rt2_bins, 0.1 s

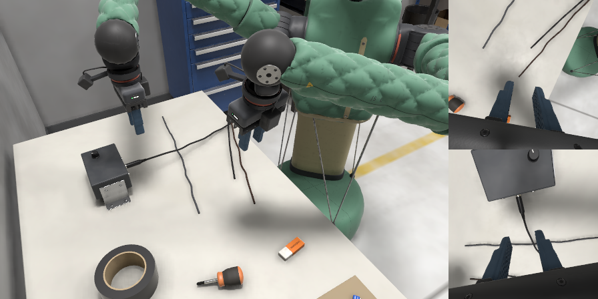R 712 -489 164, 0 0 -100, -71 -71 0, 35. L 749 -195 204, -18 -15 -97, -82 57 7, 30. Camera 1286 -86 640, -73 -23 -65, -28 96 -2

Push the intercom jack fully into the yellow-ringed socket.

0 128 128 128 128 128 128 173 119 121 125 126 128 104 195
